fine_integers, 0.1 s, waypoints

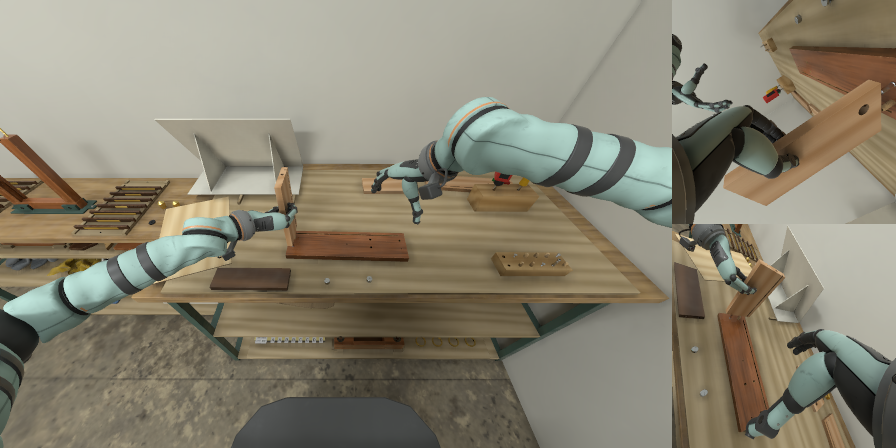R 468 -118 274, 0 0 -100, 82 57 0, 81, tips 13 -17 99, 18 96 100, 3 97 101. L 551 130 185, 95 -12 -30, 12 99 -1, 9, tips 11 -28 104, 15 -49 104, 3 -50 106. Base. Head 0 42. Camera 115 0 585, 69 0 -72, 0 -100 0
46837,-11838,27362,14533,27823,-3,8060,1288,-1729,9923,1775,9613,9989,297,9690,10101,55109,12978,18452,1106,18709,-930,876,1085,-2814,10367,1471,-4942,10408,250,-4959,10576,0,0,0,-14,7325

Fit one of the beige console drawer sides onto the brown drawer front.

46867,-11844,27347,14491,27834,84,8060,1279,-1804,9926,1768,9568,10018,303,9693,10096,55116,12933,18612,1078,18620,-966,0,1378,-5576,9091,1681,-3106,9546,394,-3851,10061,-89,30,0,17,7325
